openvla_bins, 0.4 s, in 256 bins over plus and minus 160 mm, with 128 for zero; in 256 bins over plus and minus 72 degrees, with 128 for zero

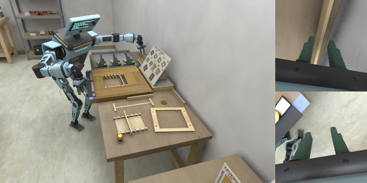R -452 2 1421, -3 84 55, -23 53 -82, 40. L 69 -526 2405, 21 77 60, 92 -36 14, 30. Base. Camera 1712, 4 -84 -54

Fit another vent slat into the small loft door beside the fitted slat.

128 128 128 128 128 128 93 130 135 134 128 128 128 69 128 128 128
